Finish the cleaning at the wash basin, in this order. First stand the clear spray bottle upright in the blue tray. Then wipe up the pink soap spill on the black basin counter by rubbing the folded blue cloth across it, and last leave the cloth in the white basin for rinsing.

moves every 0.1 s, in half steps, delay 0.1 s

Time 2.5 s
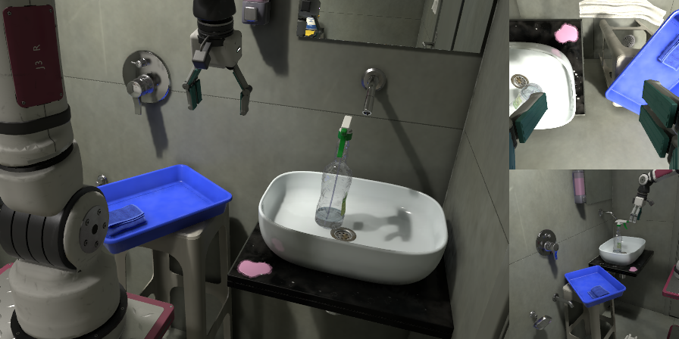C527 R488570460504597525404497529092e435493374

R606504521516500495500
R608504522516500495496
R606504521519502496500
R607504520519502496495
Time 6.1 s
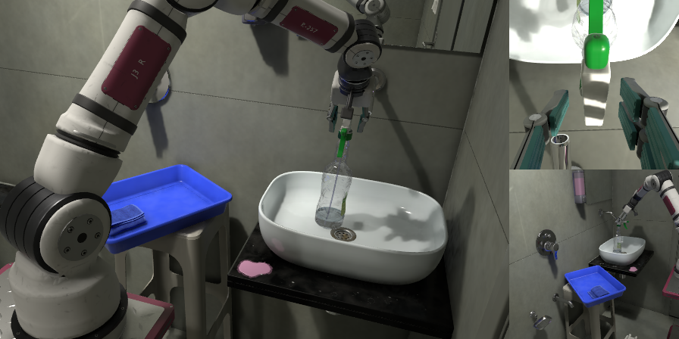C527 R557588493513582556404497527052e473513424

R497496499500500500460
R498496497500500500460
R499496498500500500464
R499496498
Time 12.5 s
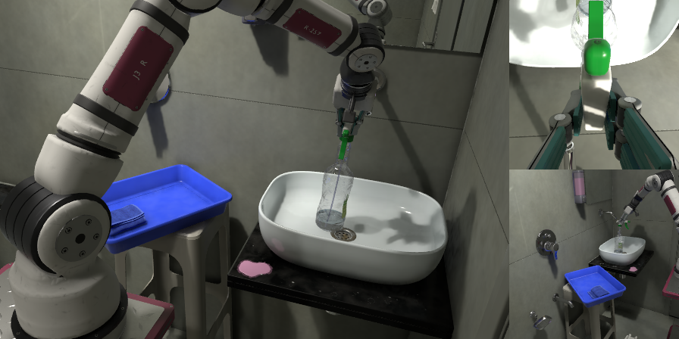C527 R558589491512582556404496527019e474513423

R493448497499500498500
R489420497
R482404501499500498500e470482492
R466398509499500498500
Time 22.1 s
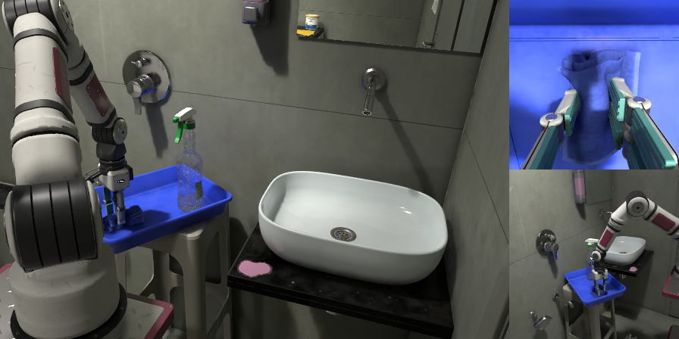C527 R413666507500600500436500577031e404535455

hold
R501502495500500500490
R501502497499500498490
R501502497499500498492
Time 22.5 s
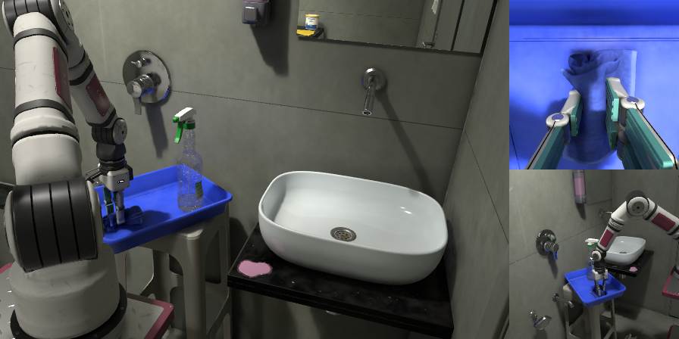C527 R413666507500600501436499577023e404534454

hold
R501502495498500501490
R501502495498500501490
R501502497500500500491
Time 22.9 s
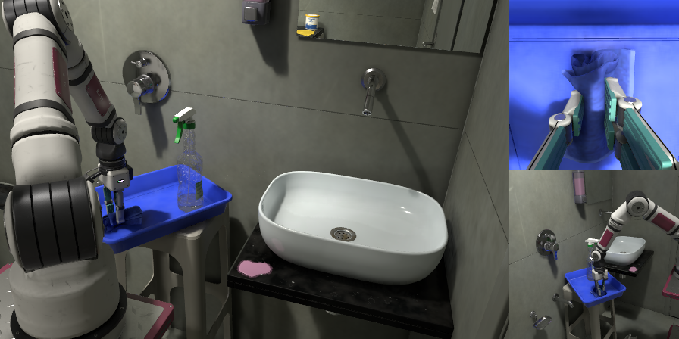C527 R413666507500600500436500577019e404534454

R501502497500500500491
R500502496500500500491
hold
hold
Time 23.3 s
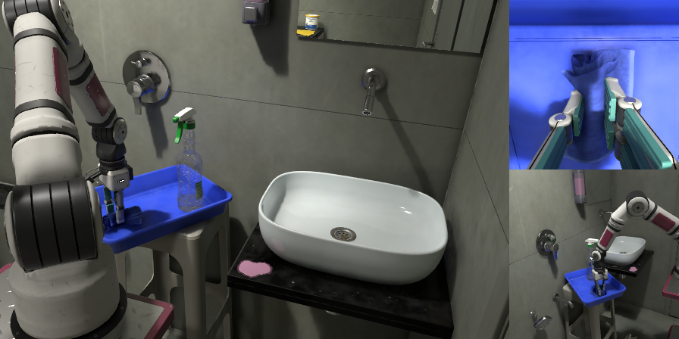C527 R413666507500600501436499577019e404534454

hold
hold
R504476495499500498500
R507454491501500497500
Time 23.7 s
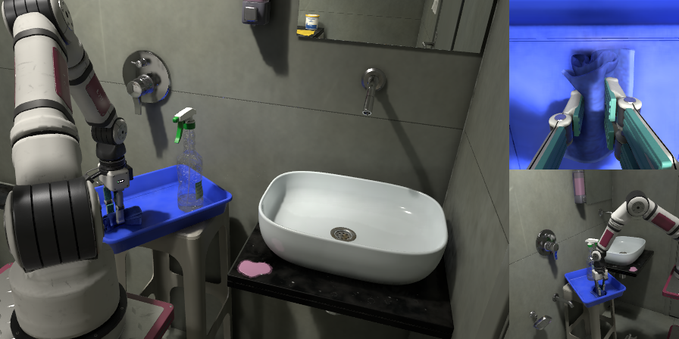C527 R413665507500600500436500577019e404534454

R509426488502502496500
R511408484503504493500
R522396478503504493500
R531402465503504493500
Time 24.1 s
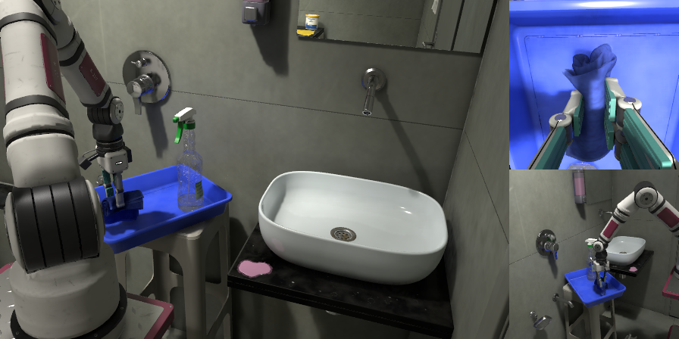C527 R415652505503600502437500578018e403525446

R547420451505504492500
R561440438505504492500
R576464436504506491500
R589480442504506491500
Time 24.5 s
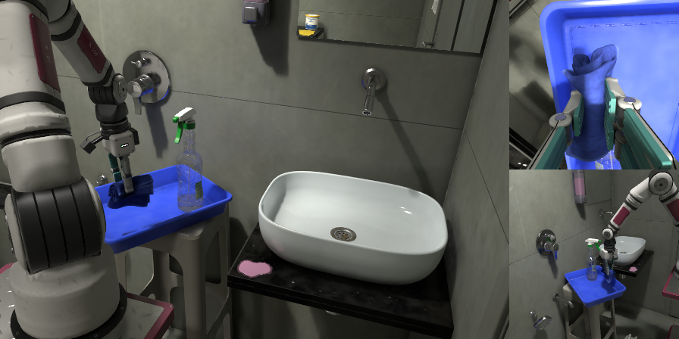C527 R426634493508599506440500580018e407511431

R598494449505504492500
R602498456503504493500
R604502459503504493500
R602504465503504493500
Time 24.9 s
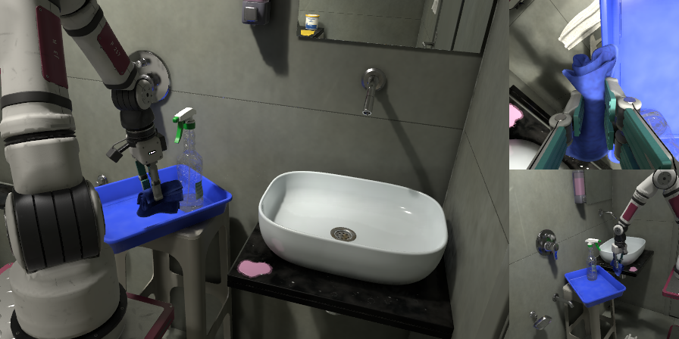C527 R448633483513599509442501581018e415506425

R603506466503504493500
R602506467503504493500
R603506466506504494500
R602508467506504494500
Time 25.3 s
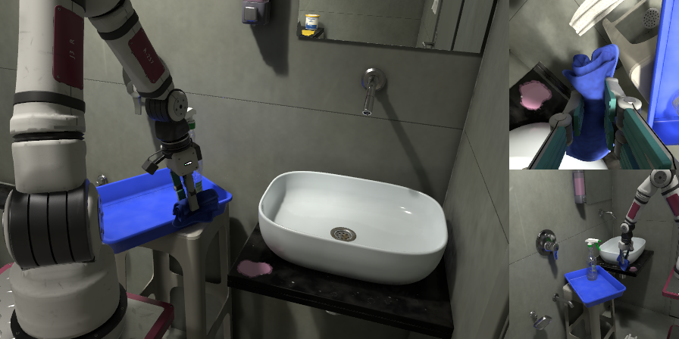C527 R470635475518598511444501583018e426505426

R602510467503504493500
R598518469503504493500
R590538472504504495500
R576558478502504496500
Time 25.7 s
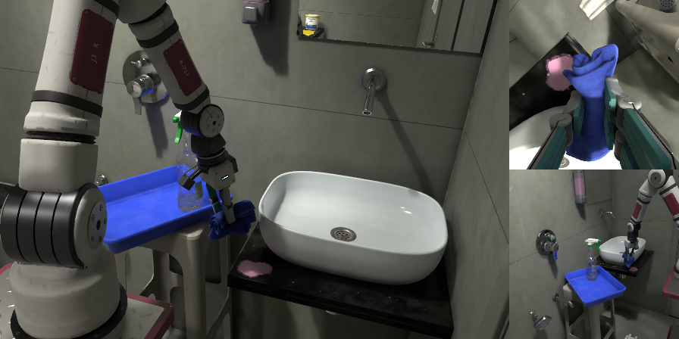C527 R489639469522597513446501584018e441506428

R552568485
R528568493502502499500
R511560496
R503548498
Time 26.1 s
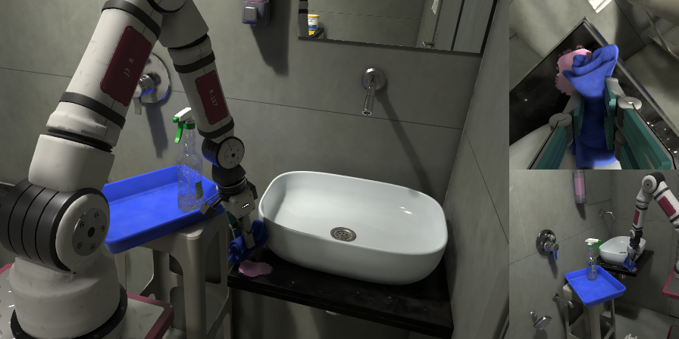C527 R502655466523596513447501585018e458514436

R501540497
R499536498
R497518499
R499504498
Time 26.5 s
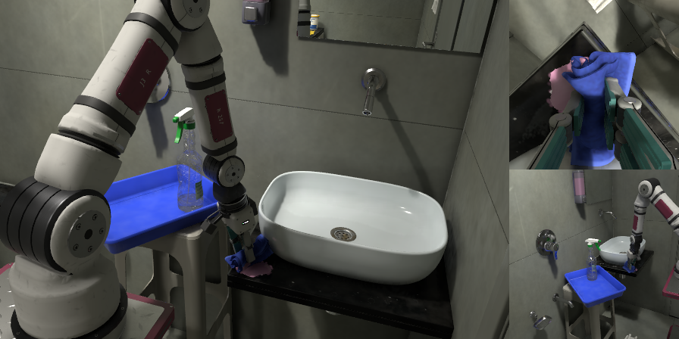C527 R502663466523596513447501585018e466521440

hold
hold
hold
hold
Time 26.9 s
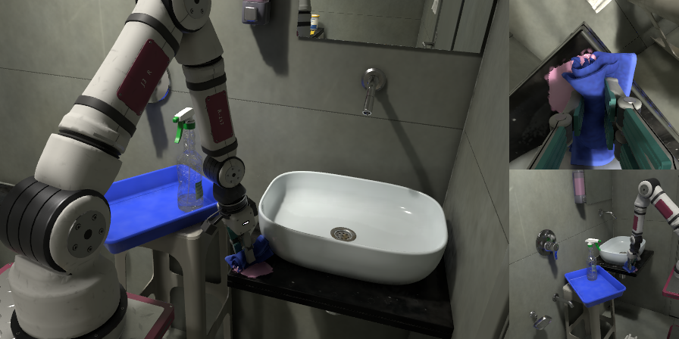C527 R502664466523596514447501585018e467522441

hold
hold
hold
hold
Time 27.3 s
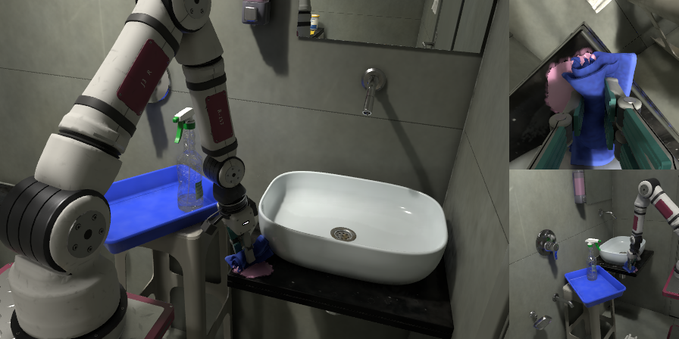C527 R502664466523596514447501585018e466522441

R498468497502500499500
R502440492503496501500
R519440473503484501500
R534462456500472500500
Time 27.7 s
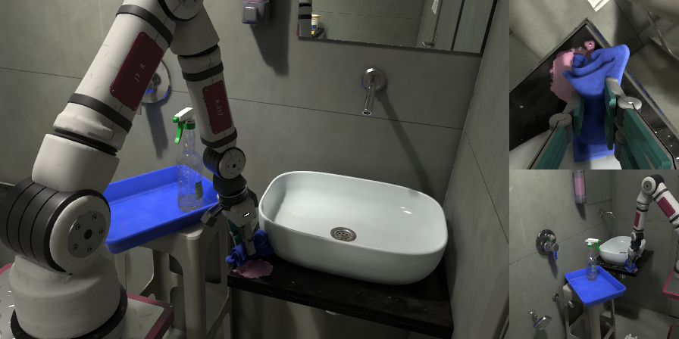C527 R503656465523596516444500583018e464517436

R536492460500472500500
R529520471501480502500
R516538484501488502500
R503540493
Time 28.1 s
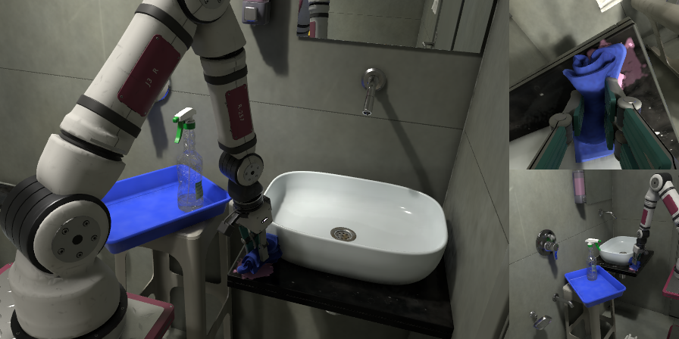C527 R510657457520596519431500573018e476515425

R499530498
R499518498
R499508498502498499500
hold
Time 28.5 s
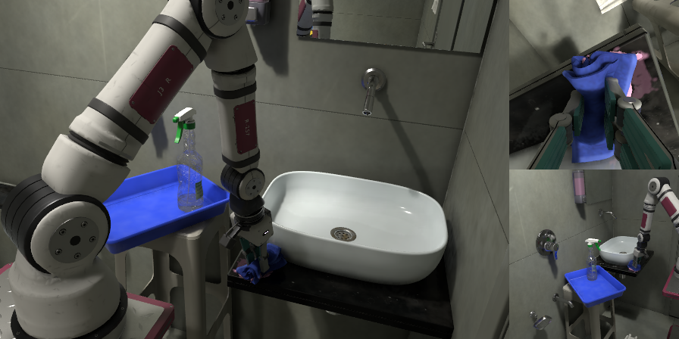C527 R510664457519596519431500572018e482520427

hold
R497500499500500500500
R490500506500504500500
R481500516500510500500
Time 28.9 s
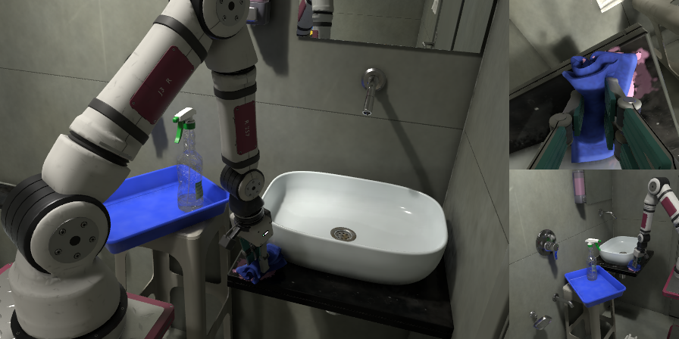C527 R510664457520596519431500572018e482520427

R475500524500514500500
R472500528500518500500
R473500533500522500500
R474500534500524500500
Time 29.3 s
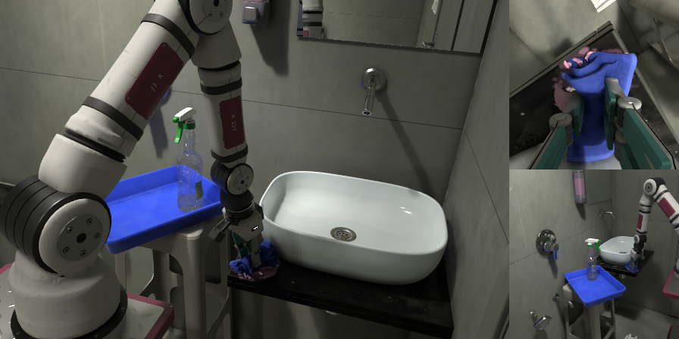C527 R505664462522596517440500580018e475521433

R479500531499524498500
R485500521499518498500
R492500498500504500500
R497500472501490502500
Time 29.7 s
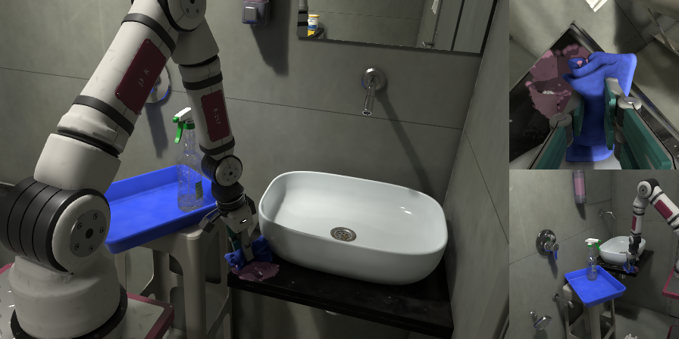C527 R501664468524596514450500587018e464522442

R507498456501480502500
R518498452500474500500
R532498456500474500500
R538498461501476502500
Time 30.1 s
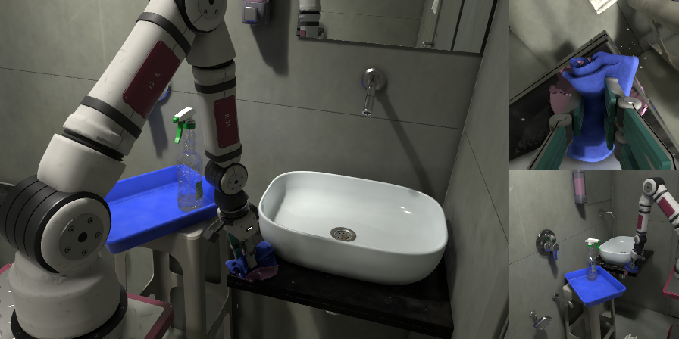C527 R503664461522596517439500579018e473520434

R540498474500480500500
R537500487502486499500
R514500503500496500500
R486498515500506500500
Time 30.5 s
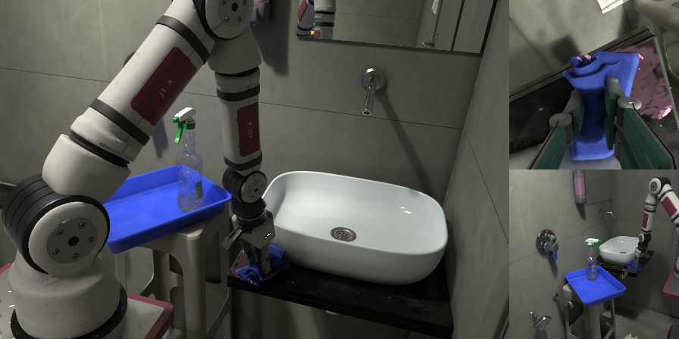C527 R512664455519596520429500570018e484520425

R469498530499516498500
R463500536499524498500
R464500540500528500500
R469500542500530500500
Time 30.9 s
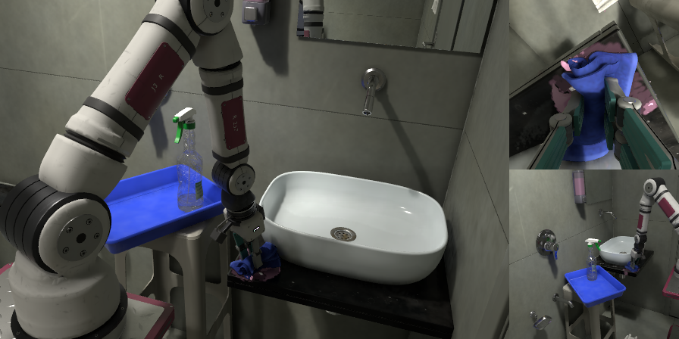C527 R507664461521596517437500578018e476521433

R475500540500528500500
R481500530499524498500
R488498500500506500500
R496498470502486499500
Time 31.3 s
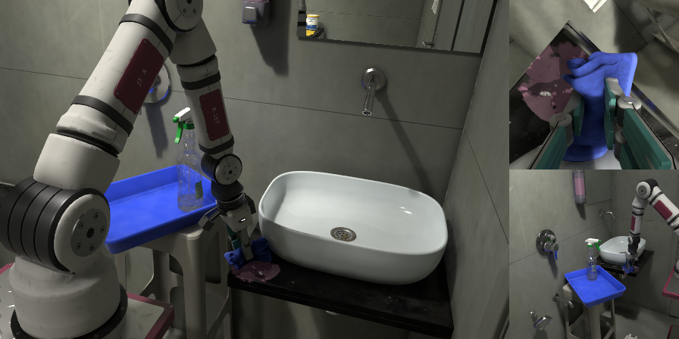C527 R501664469524596513453500588018e463522443

R511498449503474501500
R523498445501470502500
R537498448501470502500
R546498456500472500500
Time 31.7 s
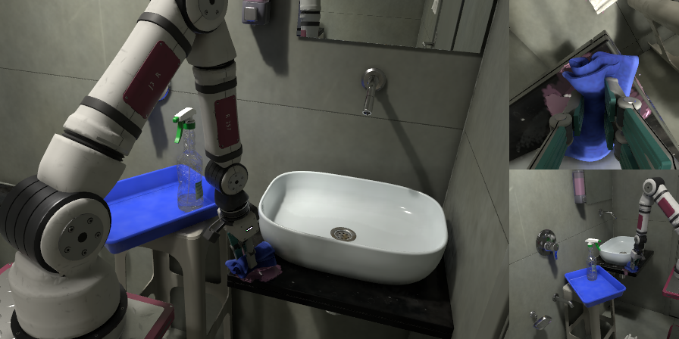C527 R504664459521596518437500578018e474520434

R548498471500478500500
R540498485502486499500
R519498500504502495500
R497498514505520492500e484504524
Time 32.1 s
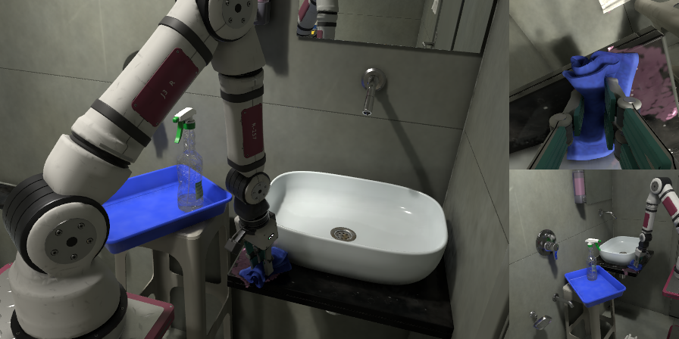C527 R513664454519596521428500570018e485520424

R487498517507528491500e469504537
R486498515507530491500e463504543
R488498514507532491500e459506545
R488498514505534492500e455506545
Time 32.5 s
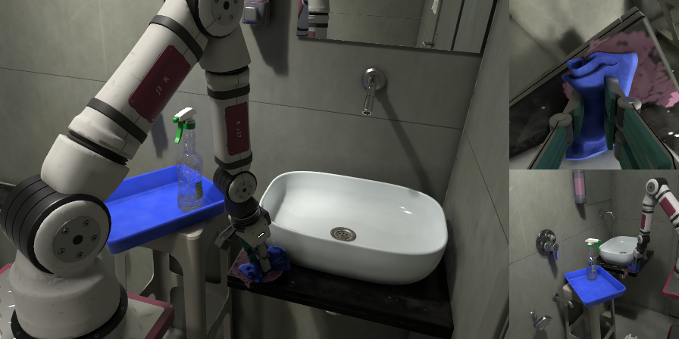C527 R511664458529594520443500582018e480521430

R485500518503534493500e448508550
R480500521500534496500e437510554
R479500524499536498500e423512558
R479500527499536498500e410516560
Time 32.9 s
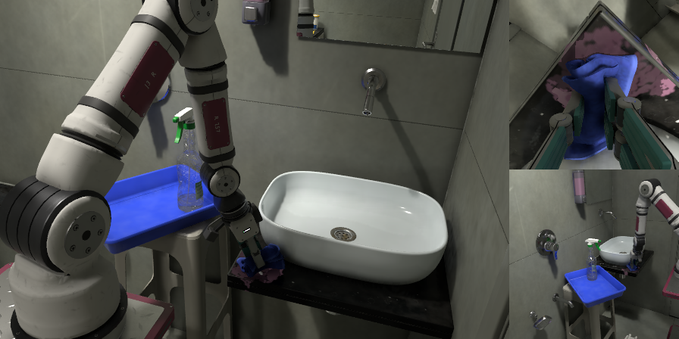C527 R508664462536592515461500592018e469522439

R480500526499536498500e400524562
R482500525499538498500
R484502528500536500500
R486500532502534499500
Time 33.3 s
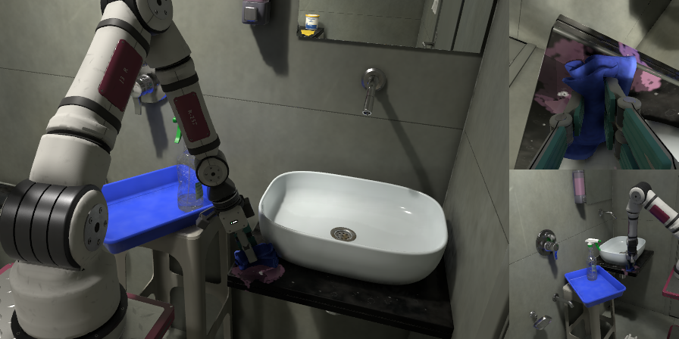C527 R504664467538592505486501599018e449526452

R492498521501522497500
hold
hold
hold
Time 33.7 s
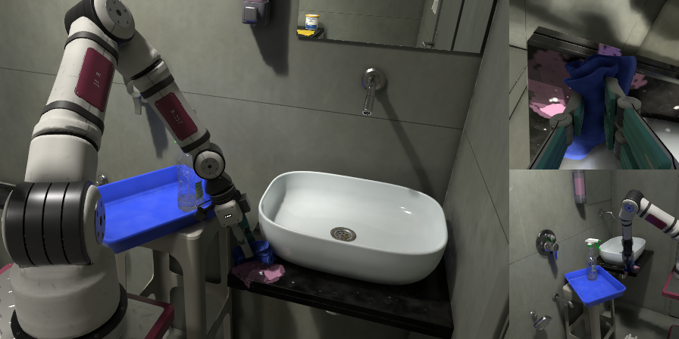C527 R502663472539592499500501600018e429536461

hold
hold
R498500501
hold
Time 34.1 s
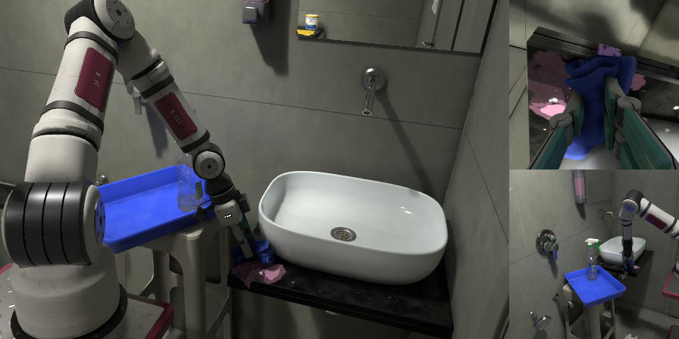C527 R502663472539592500500501600018e429536461

hold
hold
hold
hold
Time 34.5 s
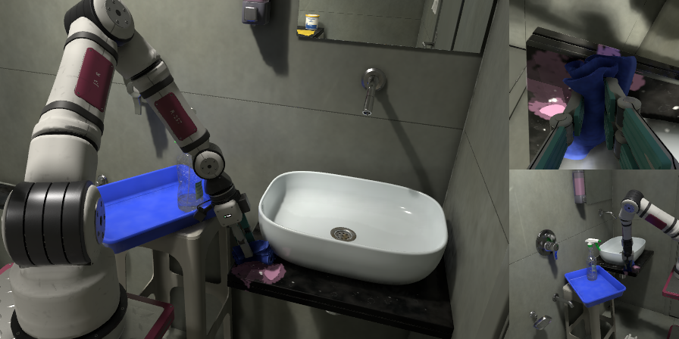C527 R502663472539592499500501600018e429536461

hold
hold
hold
hold
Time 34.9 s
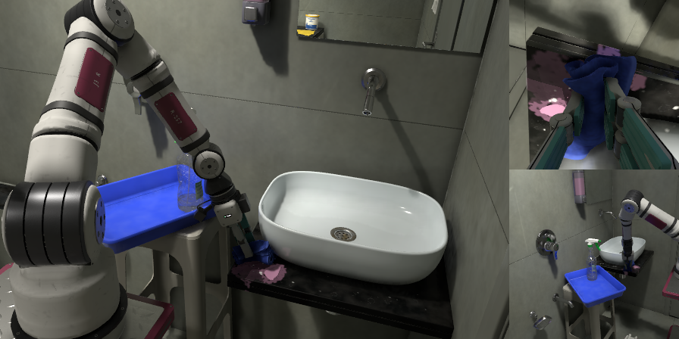C527 R502663472539592499500501600018e429536461

hold
hold
hold
hold
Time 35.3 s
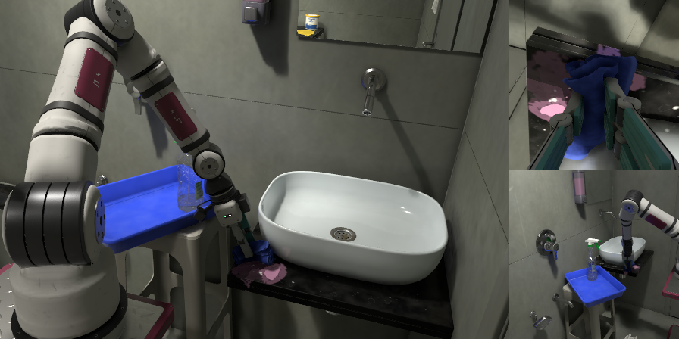C527 R502663472539592499500501600018e429536461

hold
hold
R494480506501504506500
R489460516503504512500
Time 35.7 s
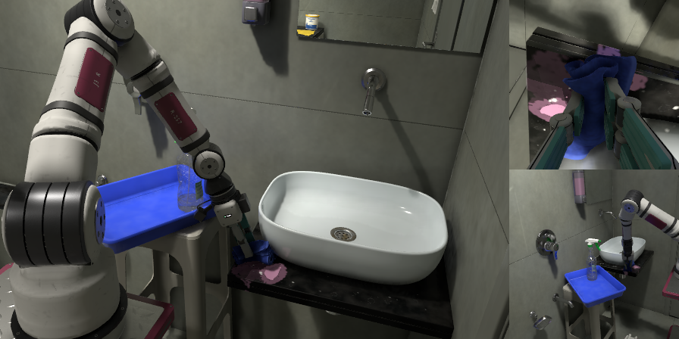C527 R502663472539592499500501600018e429536461

R486458539503506517500
R484472556501508521500
R489502548500506516500
R497526530502502508500
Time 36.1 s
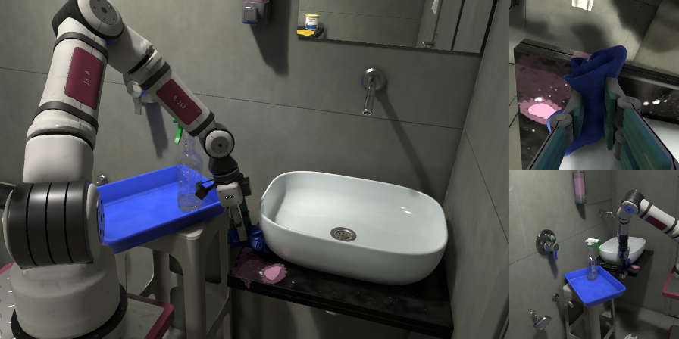C527 R499657481526596499503500600018e423536460

R502538511502502503500
R504536502
R502520499
hold
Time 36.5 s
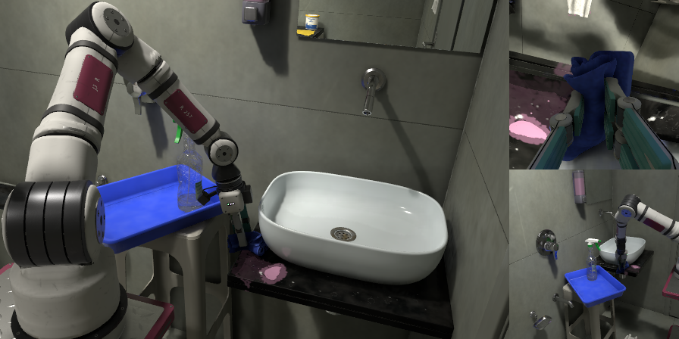C527 R499664484524597499504500600018e427541464

R499502498
hold
hold
R496498498
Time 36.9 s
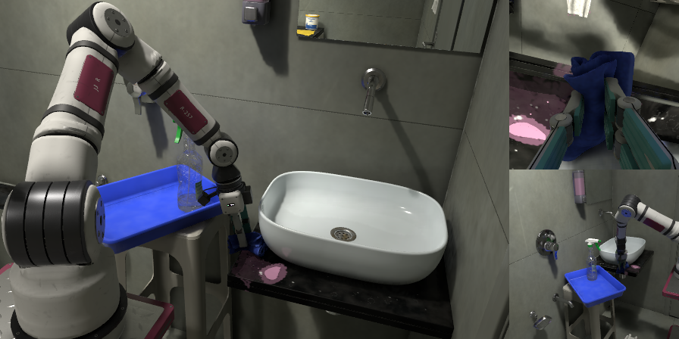C527 R499664484524597500504499600018e428541464

R485480498500504504500
R467462496501506509500
R440476489501508513500
R417510486501508513500
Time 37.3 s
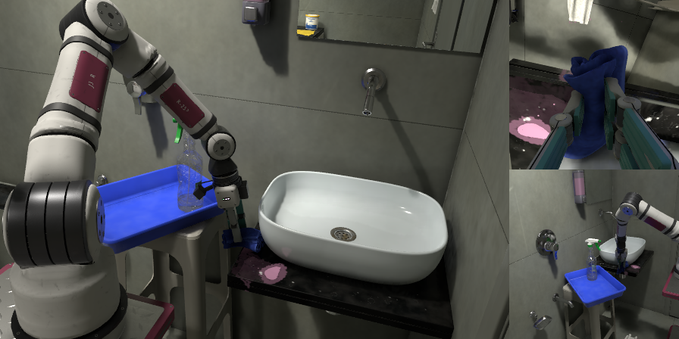C527 R494660484520598500506499600018e425538462

R432552487501506513500e494516510
R461578489500504512500e528538528
R491582489501502509500e553542531
R510566489502502508500e558540526
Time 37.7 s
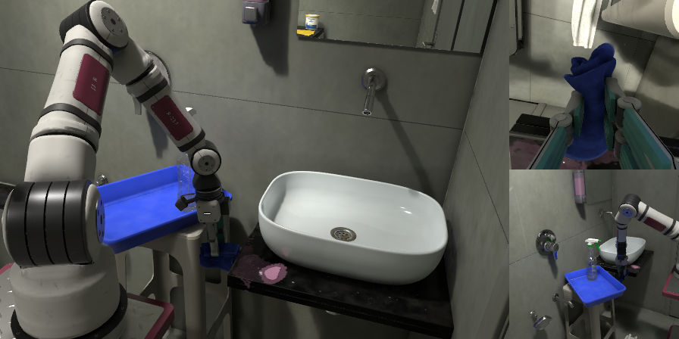C527 R482673481511599499509500600018e425540463

R526538489e551526516
R535514488e544514507
R524500490e526502501
Re509498499
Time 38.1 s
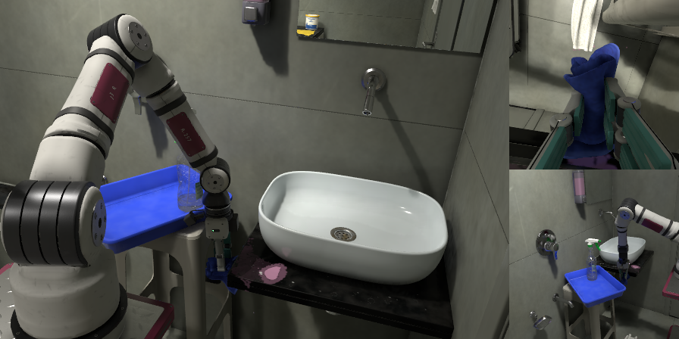C527 R487681479508600500509499600018e435546467

hold
R502496499
hold
hold
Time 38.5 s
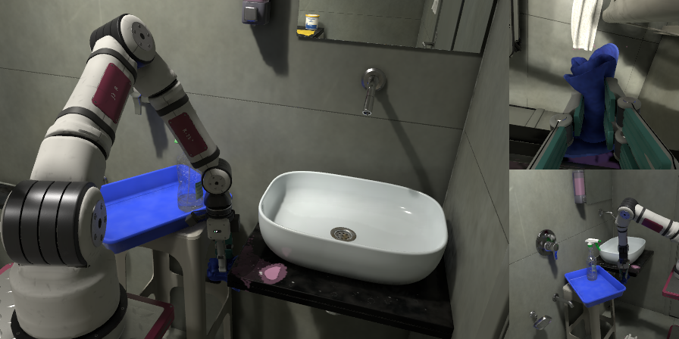C527 R488681479509600500509499600018e437546467

hold
hold
hold
hold
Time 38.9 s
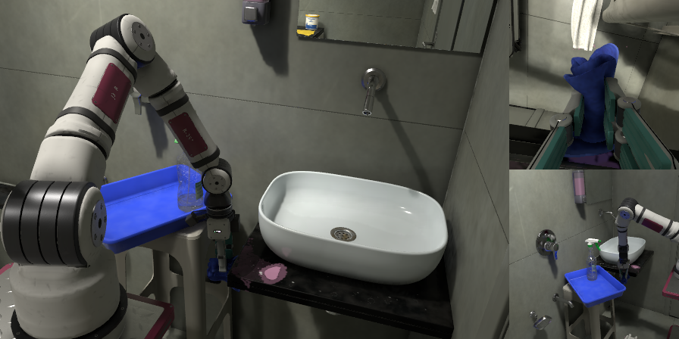C527 R488681479509600500509499600018e437546467

hold
hold
hold
hold
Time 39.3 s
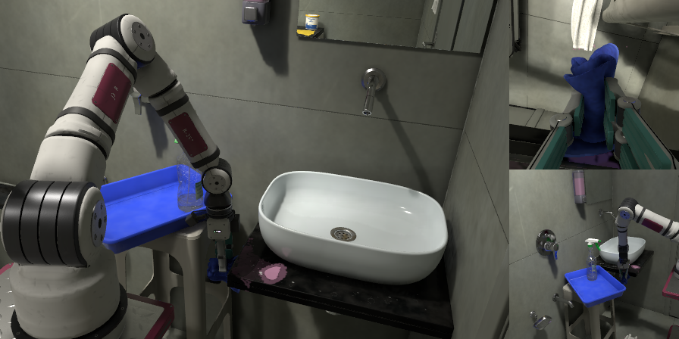C527 R488681479509600500509499600018e437546467

hold
hold
hold
hold
